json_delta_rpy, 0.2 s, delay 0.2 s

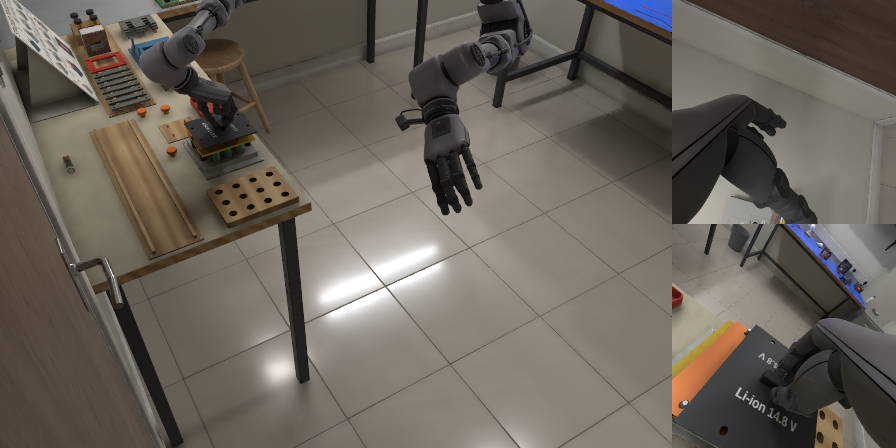R 193 -301 923, 3 5 -100, -77 64 1, 7, tips 15 37 124, 21 59 126, 5 59 125, -12 42 56, -28 40 52. L 480 333 1080, 34 53 -78, -92 2 -39, 96, tips 15 12 123, 26 -105 124, 5 -106 125, -16 -106 122, -40 -102 103. Base. Camera 1303 415 1778, -68 -25 -69, -33 94 -2

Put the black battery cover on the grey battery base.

{"right": {"grip": 0.00}}
